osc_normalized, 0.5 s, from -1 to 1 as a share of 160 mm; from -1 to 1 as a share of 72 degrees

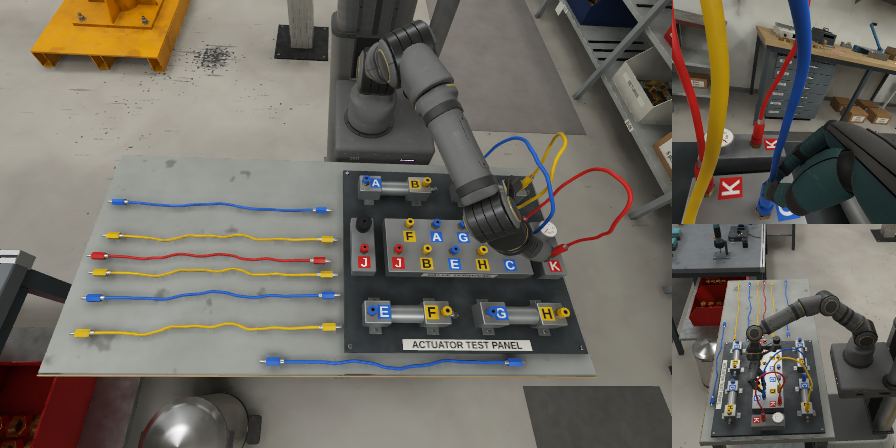R 512 265 923, -41 29 -87, 57 82 0, 0, tips 14 32 104, 14 47 106, 6 37 54. Base. Camera 754 -136 1482, -44 5 -89, 0 100 5

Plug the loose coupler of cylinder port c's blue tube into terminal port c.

[0.001, 0.008, -0.017, 0.000, 0.000, 0.000, 1.00, 0.000, 0.000, 0.000, 0.000, 0.000, 0.000, 0.000, 0.000, 0.000, 0.000, 0.000, 0.000]
